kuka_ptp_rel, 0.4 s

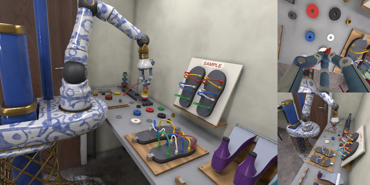R joints -64 19 -70 115 17 52 87, 465 4 229, 12 -10 -99, -18 -98 7, 0, tips 0 -6 148, 2 3 145, -7 7 148. Torso joints 536. Base. Camera -50 -770 451, 50 82 -29, 86 -50 9

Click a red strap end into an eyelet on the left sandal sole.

PTP_REL {A1 18.80, A2 6.23, A3 2.77, A4 -4.39, A5 9.03, A6 7.67, A7 0.24}
GRIP(57.8)
